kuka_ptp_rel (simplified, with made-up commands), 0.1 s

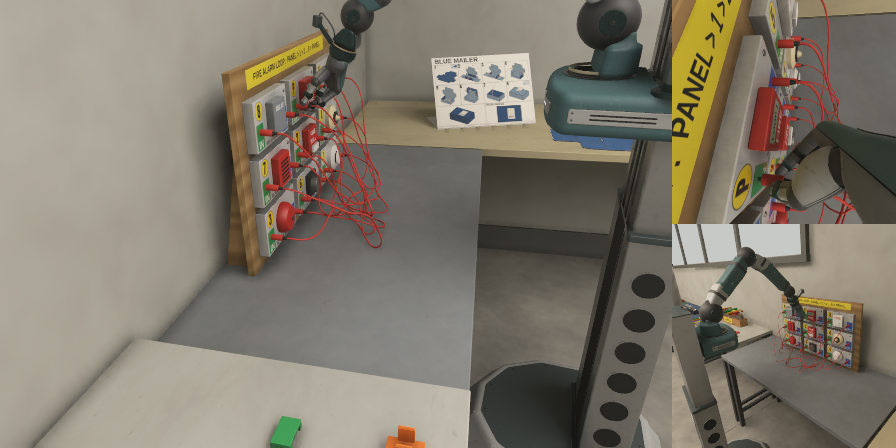R joints -5 39 96 19 123, 701 75 1135, 59 56 -58, -8 -68 -73, 0, tips 13 38 124, 15 60 126, 7 45 63. Torso joints 835. Base. Camera 155 1236 1442, 34 -83 -45, -93 -36 -4

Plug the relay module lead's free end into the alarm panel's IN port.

PTP_REL {A1 0.00, A2 -0.29, A3 1.44, A4 -2.83, A5 0.36}
